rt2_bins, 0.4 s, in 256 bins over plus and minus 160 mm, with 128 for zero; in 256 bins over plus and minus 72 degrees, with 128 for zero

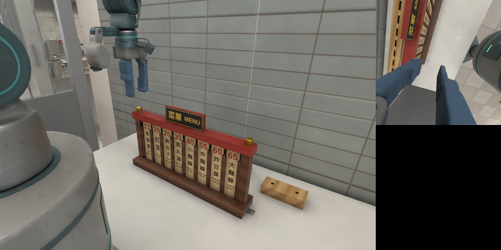R 350 201 358, 0 1 -100, -95 -32 0, 38. Base. Camera 102 -425 534, 54 74 -40, 80 -60 0

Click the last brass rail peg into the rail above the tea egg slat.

0 123 117 131 127 127 125 148 128 128 128
